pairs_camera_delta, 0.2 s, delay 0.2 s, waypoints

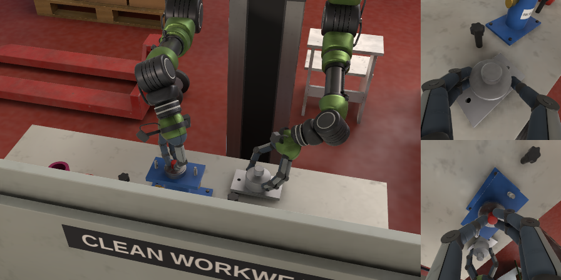R -89 56 1204, 1 75 66, -49 -57 65, 8, tips 0 -13 145, 12 12 146, -12 12 146. L 134 99 1317, -63 76 16, -52 -56 64, 61, tips 0 39 145, 12 -39 147, -12 -40 147. Base. Camera 1835, -1 -75 -66

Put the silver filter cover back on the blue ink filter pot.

R: position x=+0 y=-6 z=-5 rotation rx=+0.0 ry=-0.2 rz=-0.3 grip=+16 thumb thumb_x=+0 thumb_y=-9 thumb_z=+0 index index_x=+0 index_y=+10 index_z=+0 middle middle_x=+0 middle_y=+10 middle_z=+0 | L: position x=-10 y=-52 z=-46 rotation rx=+0.3 ry=+0.1 rz=+0.2 grip=-15 thumb thumb_x=+0 thumb_y=-33 thumb_z=-9 index index_x=+0 index_y=+28 index_z=-6 middle middle_x=+0 middle_y=+29 middle_z=-6 | base forward=+0 left=+0 turn_left=+0.0
